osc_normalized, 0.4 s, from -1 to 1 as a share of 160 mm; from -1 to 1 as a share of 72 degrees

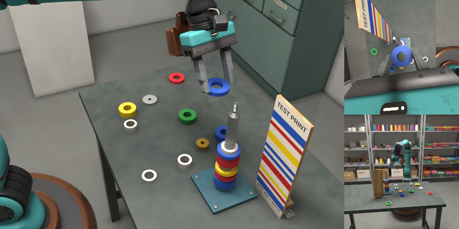R 553 -332 315, 0 -44 -90, -100 0 0, 54. Camera 119 -851 812, 39 64 -66, 85 -52 1

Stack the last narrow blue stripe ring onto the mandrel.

[0.056, -0.249, -0.015, 0.000, 0.000, 0.000, 0.19]
